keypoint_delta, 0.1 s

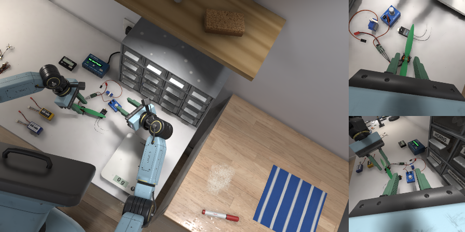R 43 1372 613, -63 46 62, 70 0 71, 45. L -128 1439 622, 49 86 -15, -30 1 -95, 36. Camera 1479, 16 91 38, 98 -17 0

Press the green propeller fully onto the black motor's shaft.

L494474502499500495502499506
